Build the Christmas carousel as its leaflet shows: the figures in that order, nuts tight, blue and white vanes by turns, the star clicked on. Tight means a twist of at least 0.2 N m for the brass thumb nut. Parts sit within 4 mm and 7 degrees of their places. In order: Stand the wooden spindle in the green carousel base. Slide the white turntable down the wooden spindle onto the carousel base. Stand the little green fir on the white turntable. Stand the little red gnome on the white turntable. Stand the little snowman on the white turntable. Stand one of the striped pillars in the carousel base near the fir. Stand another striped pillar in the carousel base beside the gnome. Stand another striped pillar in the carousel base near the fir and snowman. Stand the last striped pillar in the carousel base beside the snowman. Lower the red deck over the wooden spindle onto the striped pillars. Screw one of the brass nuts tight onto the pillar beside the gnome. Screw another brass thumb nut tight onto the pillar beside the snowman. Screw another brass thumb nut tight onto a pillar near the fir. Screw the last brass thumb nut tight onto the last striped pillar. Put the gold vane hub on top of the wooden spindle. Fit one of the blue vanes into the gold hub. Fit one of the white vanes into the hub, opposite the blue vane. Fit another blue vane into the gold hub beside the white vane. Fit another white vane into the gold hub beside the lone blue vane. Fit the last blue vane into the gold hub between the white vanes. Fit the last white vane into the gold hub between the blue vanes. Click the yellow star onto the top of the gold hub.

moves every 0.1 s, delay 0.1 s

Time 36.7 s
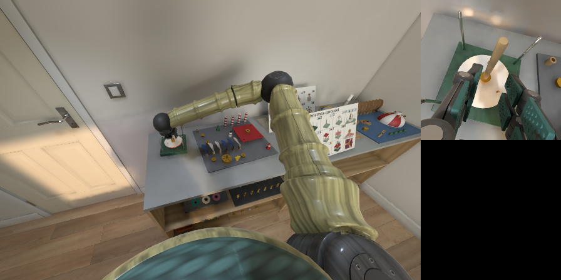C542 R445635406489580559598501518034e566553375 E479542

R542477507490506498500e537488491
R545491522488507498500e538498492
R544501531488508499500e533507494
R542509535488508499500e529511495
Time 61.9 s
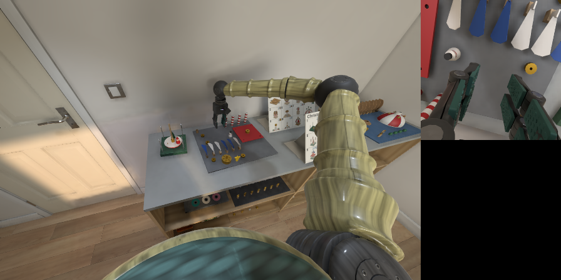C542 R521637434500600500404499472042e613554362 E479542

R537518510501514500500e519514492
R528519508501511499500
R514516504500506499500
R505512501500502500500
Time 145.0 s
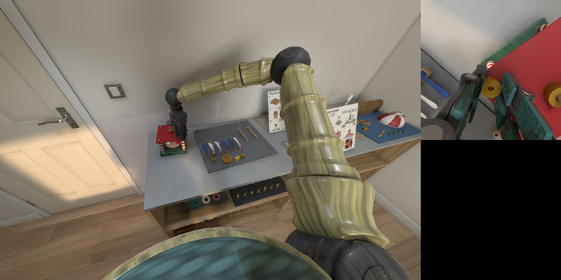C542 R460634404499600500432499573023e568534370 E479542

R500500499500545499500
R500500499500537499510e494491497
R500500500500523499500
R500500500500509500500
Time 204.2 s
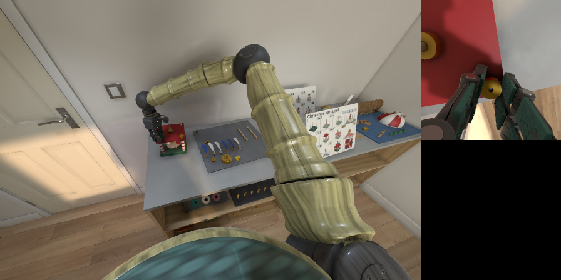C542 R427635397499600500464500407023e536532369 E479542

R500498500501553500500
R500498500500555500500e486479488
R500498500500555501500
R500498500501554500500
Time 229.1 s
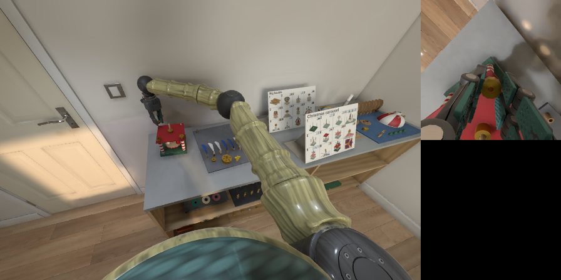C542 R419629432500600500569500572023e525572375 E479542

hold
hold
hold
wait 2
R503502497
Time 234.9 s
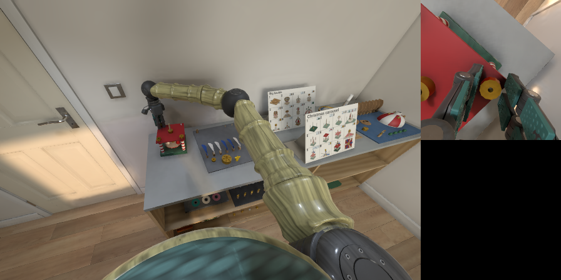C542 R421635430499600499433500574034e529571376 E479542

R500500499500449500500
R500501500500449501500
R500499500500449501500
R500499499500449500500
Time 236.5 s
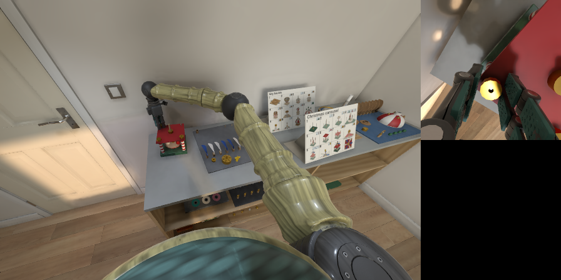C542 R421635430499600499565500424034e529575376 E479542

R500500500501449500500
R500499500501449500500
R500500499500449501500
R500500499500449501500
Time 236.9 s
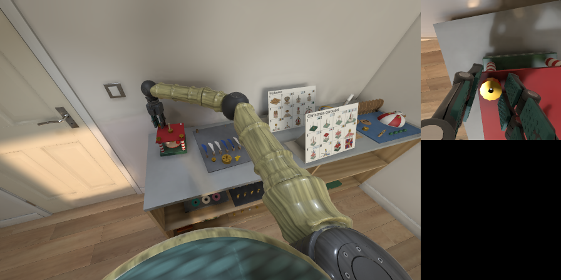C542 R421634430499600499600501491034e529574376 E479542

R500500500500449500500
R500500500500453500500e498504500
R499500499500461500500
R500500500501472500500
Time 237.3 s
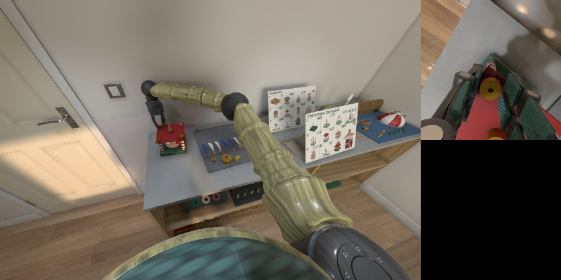C542 R422635430499600498574502567034e529576376 E479542

R500499500501487500500
R500499500500497500500
hold
R500500500500500500466
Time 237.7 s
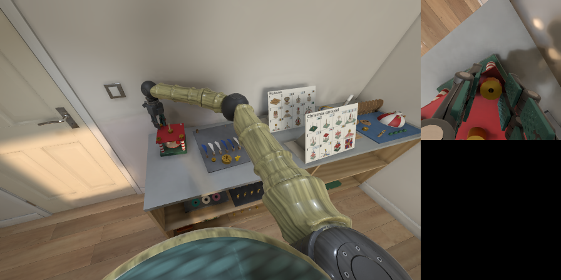C542 R421635430499600499560501580034e529576376 E479542

hold
hold
hold
hold
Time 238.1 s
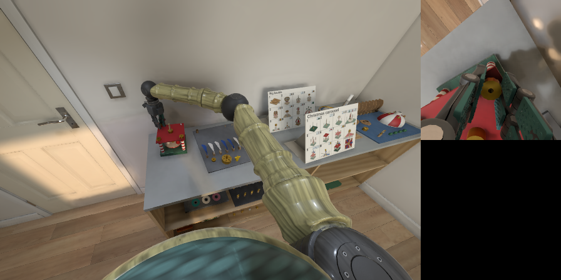C542 R421635430499600499560501580023e529576376 E479542

hold
R500499500500514500500
R500499500500529500500
R500499500500540500500
R500499500500547500500
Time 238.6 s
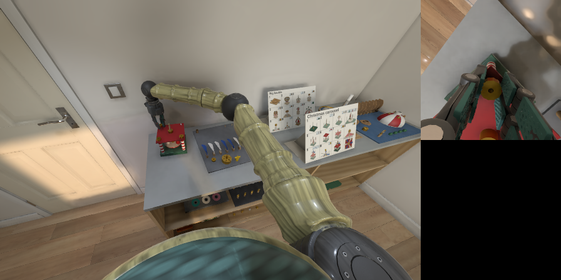C542 R421635430499600499581502559023e529575376 E479542

R500499500500550500500e499502501
R500499500500551499500
R500499500499551499500
R500499500499551499500
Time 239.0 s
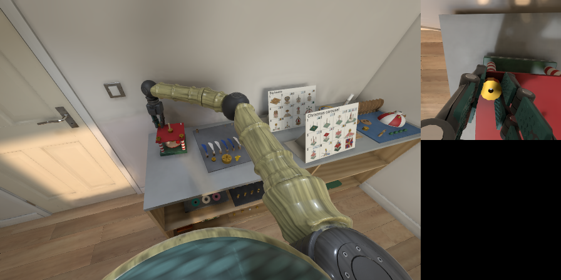C542 R421634430498600499599502487023e530575376 E479542

R500499500500551499500
R500500500500551499500
R500500500500551499500
R500500500499551499500e499502500
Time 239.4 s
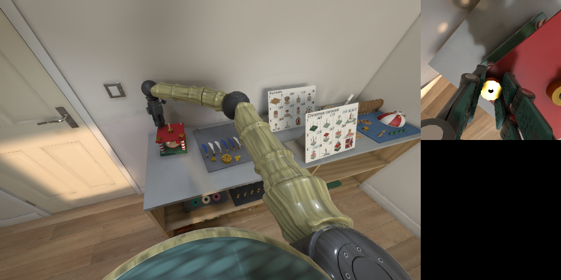C542 R421634430498600499562501421023e530574376 E479542

R500500500499551499500
R500500500499551500500
R500500500500551500500
R500500500499551499500
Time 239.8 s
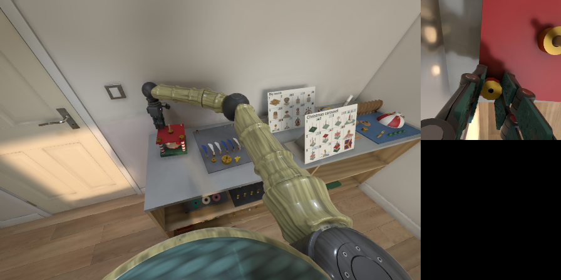C542 R421636430498600500489500401023e530575377 E479542

R500500500499551500500
R500500500500551500500
R500500500500550499500
R500500500499551499500e499501499
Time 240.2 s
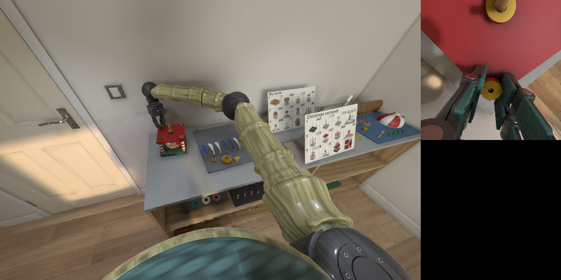C542 R421636430498600500423498437023e530574376 E479542

R500500500500551500500
R500500500500551499500
R500500500499551499500
R500500500500551499500
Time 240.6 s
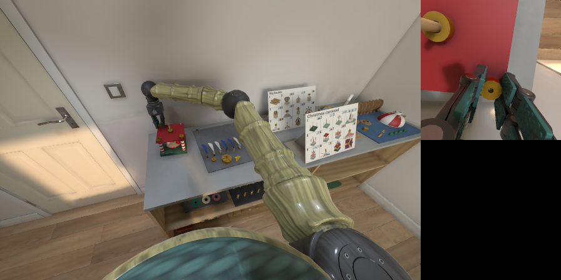C542 R421635430498600500400498509023e530572376 E479542

R500500500500551499500
R500500500500551499500e500500499
R500500500499551499500
R500500500499551499500
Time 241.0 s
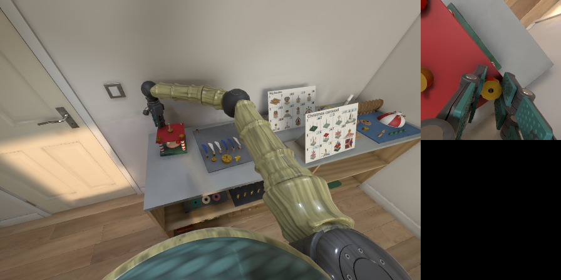C542 R421635430498600500435499576023e530571376 E479542

R500500500499550499500
R500500500499545499500
R500500500499538499511
R500500500500524500500
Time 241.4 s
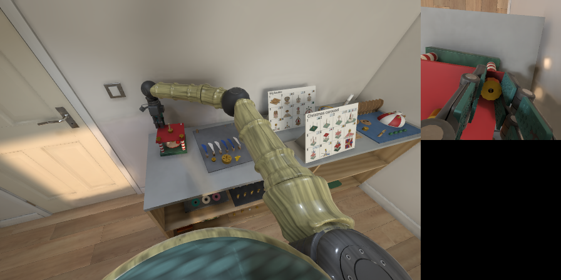C542 R421635430499600500501500600024e529569376 E479542

R500499500500509500500
hold
hold
R499500499500490500500
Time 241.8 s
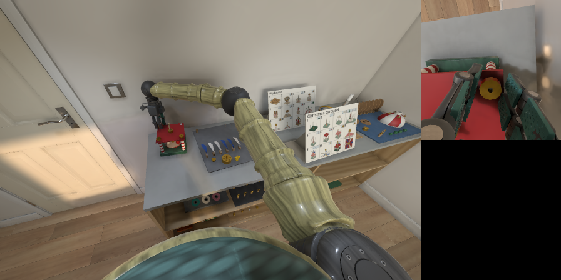C542 R421635430499600499515501599034e529569376 E479542

R500500499500477500500e500506501
R500500500500464500500
R500500500500455500500
R500500499500450500500
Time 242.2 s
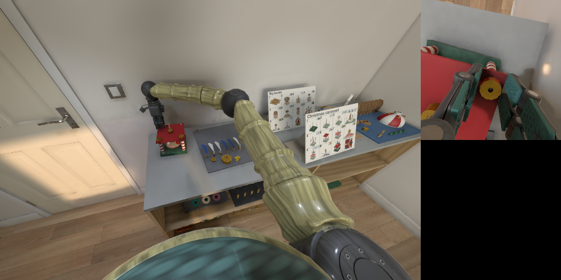C542 R421635430499600499475500597034e529571376 E479542

R500500499500449501500
R500500500500449501500
R500500500500449501500
R500499500501449500500
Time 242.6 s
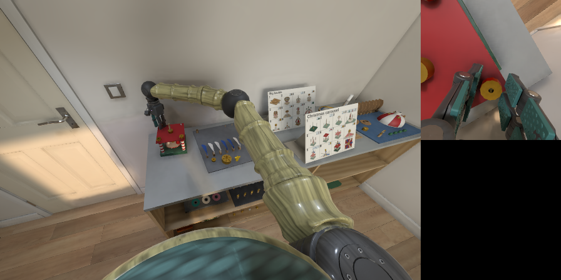C542 R421635430499600499414499551034e529571376 E479542

R500499500501449500500
R499499499500449501500e502504500
R499500499500449501500
R500500500500449500500
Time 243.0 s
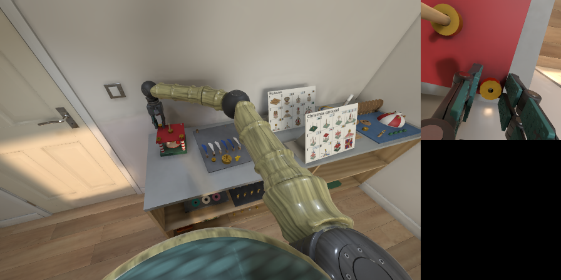C542 R421635430498600500406498467034e530572376 E479542

R500499500500449500500
R499499499500449501500
R500500500500449501500e502504500
R500500500501449500500
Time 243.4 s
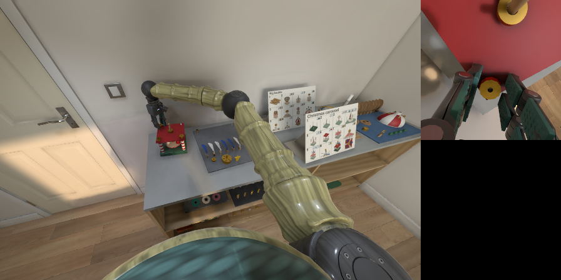C542 R421634430498600499456498410034e530573376 E479542

R500500500501450500500
R499499499500449501500
R500499500500449501500
R500500500500449500500e501505499
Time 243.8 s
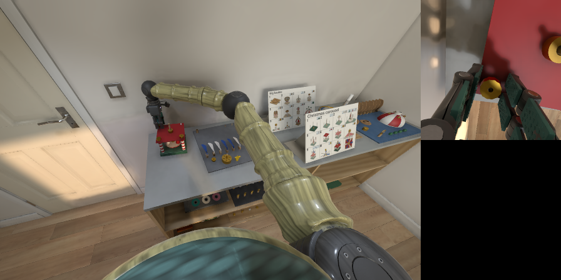C542 R421634430498600499522500402034e530573376 E479542

R500500500500449500500
R499500499500449500500
R500499500501449500500
R500500499501449500500
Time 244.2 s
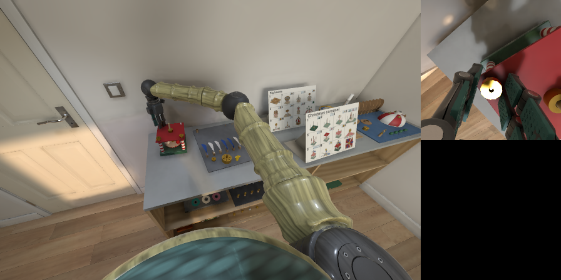C542 R421634430498600499584501446034e530574376 E479542

R500500500500450501500
R500500500500449500500
R500500500500449500500
R500499499500449500500
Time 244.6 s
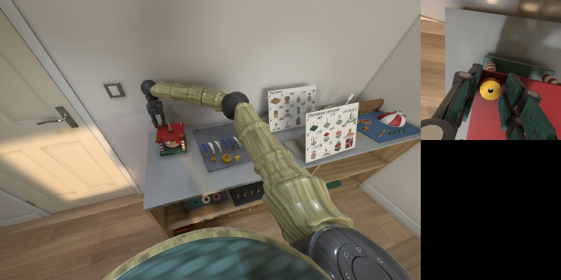C542 R421634430499600499598501521034e529574376 E479542

R500500500500453500500
R500500500500460501500
R500500500500472501500
R500499500500487500500e500503500
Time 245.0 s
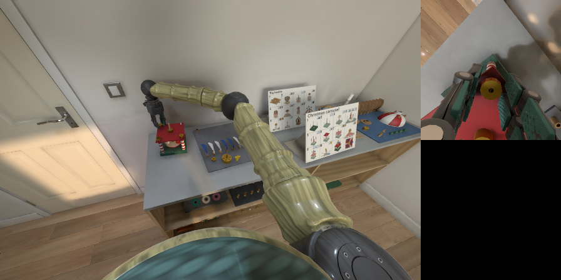C542 R421634430499600499562502578034e530574376 E479542

hold
hold
R500500500501500500466
hold
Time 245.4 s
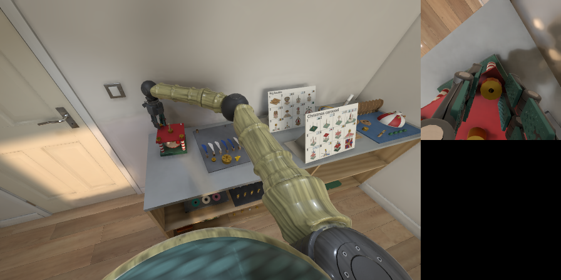C542 R421635430499600499560502580034e529576376 E479542

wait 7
R500498500
hold
hold
R500498500500514500500
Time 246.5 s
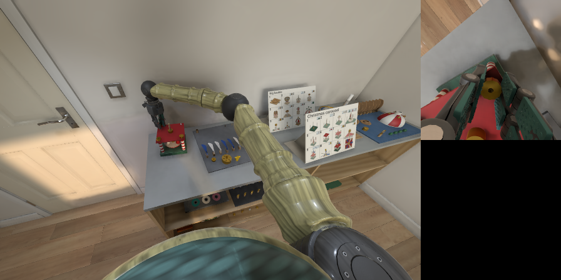C542 R421635430499600499560501580023e530576376 E479542

R500498500499529500500
R500498500499540500500
R500498500500547500500
R500498500500550499500
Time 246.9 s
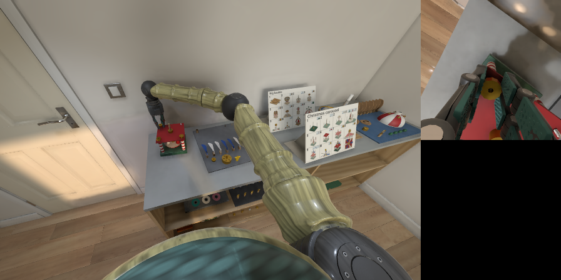C542 R421635430498600499590502544023e530575376 E479542

R500498500499551499500
R500498500499551499500e501502499
R500498500500551499500
R500498500500552499500
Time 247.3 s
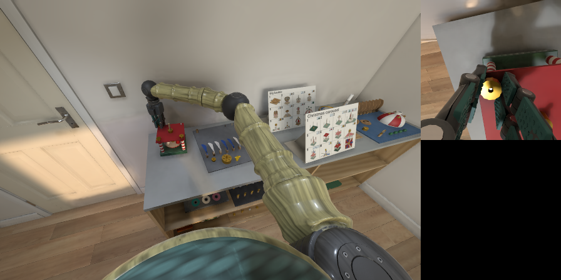C542 R421634430498600499595502469023e530574376 E479542

R500498500500552499500
R500498500499551499500
R500498500499551499500
R500498500499551499500e498502500
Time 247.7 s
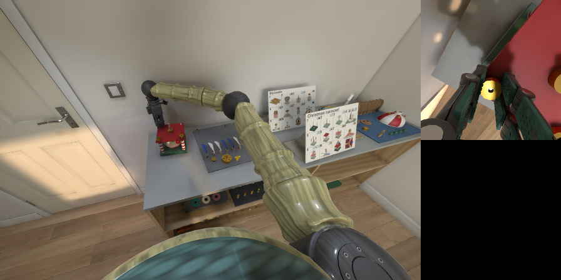C542 R421634430498600499546500411023e530573376 E479542

R500498500499551500500
R500498500500551500500
R500498500500551500500
R500498500500551500500
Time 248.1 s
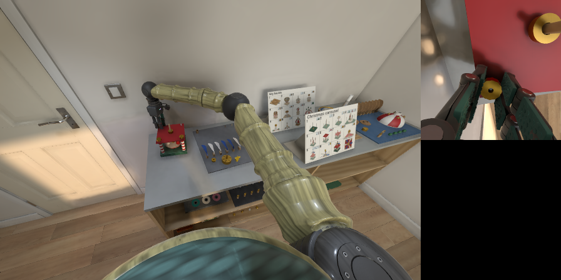C542 R421636430498600500470499405023e530575376 E479542

R500498500499551499500
R500498500499551499500
R500498500500551500500
R500498500500551500500
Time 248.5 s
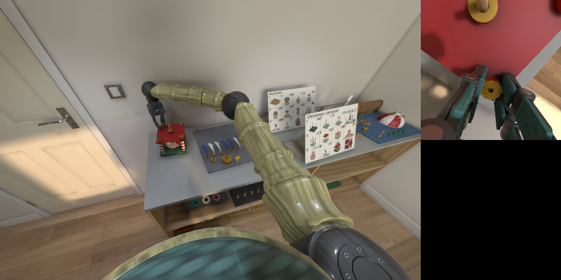C542 R421636430498600499412498453023e530573376 E479542

R500498500500551499500e500499499
R500498500500551499500
R500498500500551499500
R500498500500551499500
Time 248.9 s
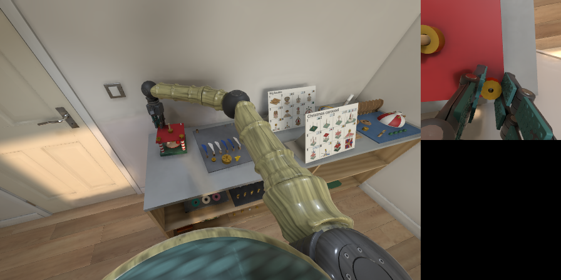C542 R421635430498600500404498528023e530572376 E479542

R500498500499551499500
R500498500499551499500
R500498500499551499500e499499499
R500498500499551499500
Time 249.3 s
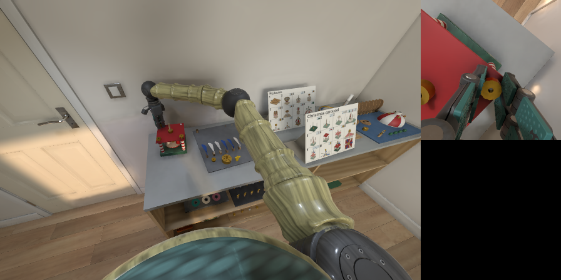C542 R421635430498600500451499587023e530570376 E479542

R500498500499545499500
R500498500499537499511
R500498500499523499500
R500498500500509500500
